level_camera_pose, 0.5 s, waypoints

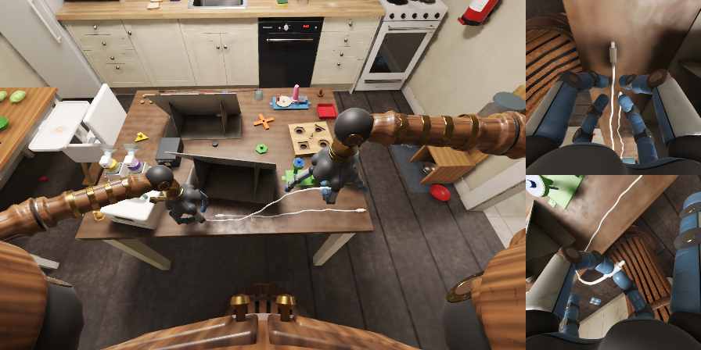R 198 646 359, 0 100 1, -1 1 -100, 6, tips 0 -12 163, 129 0 171, 0 13 163, -116 0 177. L -268 870 366, 17 99 0, -69 12 72, 32, tips 0 26 178, 25 0 179, 0 -25 179, -25 0 179. Base. Head 0 57. Camera 939, 0 84 54, 100 0 0
R550661340500600501499501400006t500500500i500500500m500500500r500500500 L433717341517599500431512572032t500500500i500500500m500500500r500500500 B500500500 E500500

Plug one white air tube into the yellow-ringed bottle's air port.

R517626340500600500499500400000t500504497m500494496 L432718342517599500431512572032t500499500 E499500
